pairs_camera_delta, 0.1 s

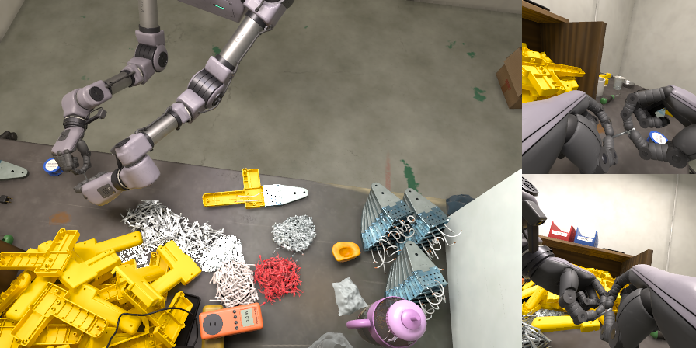R -521 0 1088, 26 92 29, -30 37 -88, 0, tips 16 38 107, 22 54 109, 5 44 71, -11 40 63, -27 38 57. L -512 24 1099, -61 -12 78, 66 -62 43, 0, tips 16 -39 108, 21 -51 109, 5 -45 64, -12 -43 57, -28 -40 52. Base. Camera 1132, 3 -42 -91

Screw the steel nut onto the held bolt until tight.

R: position x=+1 y=+2 z=-1 rotation rx=-5.1 ry=-20.1 rz=-6.3 thumb thumb_x=+1 thumb_y=+3 thumb_z=-1 index index_x=+0 index_y=-3 index_z=-1 middle middle_x=+0 middle_y=+0 middle_z=-3 ring ring_x=+0 ring_y=+0 ring_z=-3 little little_x=+0 little_y=+0 little_z=-2 | L: position x=+0 y=+0 z=+0 thumb thumb_x=+1 thumb_y=-3 thumb_z=-1 index index_x=+0 index_y=+4 index_z=-2 middle middle_x=+0 middle_y=+0 middle_z=+0 ring ring_x=+0 ring_y=+0 ring_z=+0 little little_x=+0 little_y=+0 little_z=+0 | base forward=+0 left=+0 turn_left=+0.0
